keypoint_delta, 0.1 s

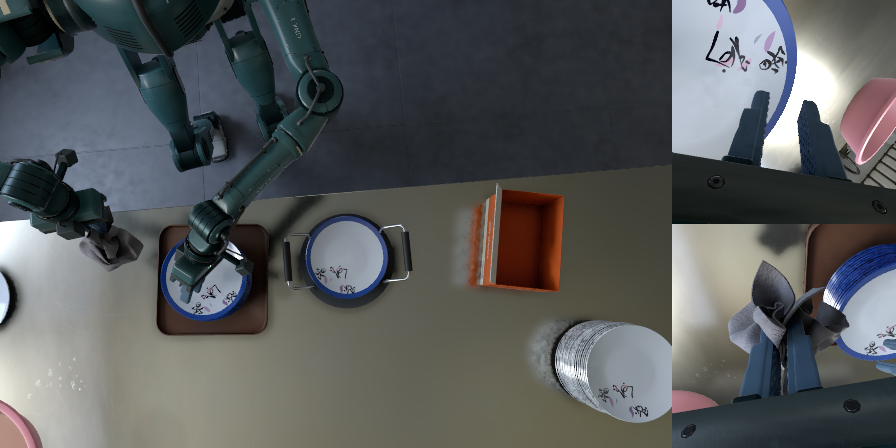R -467 969 122, 3 98 -17, 98 1 21, 7. L -310 1060 3, -36 73 -58, -39 -68 -62, 24. Base. Camera 2000, -2 99 13, 100 2 0

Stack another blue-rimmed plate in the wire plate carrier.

R500500500504501501496500499 L492526498500500500500500500 B500500500
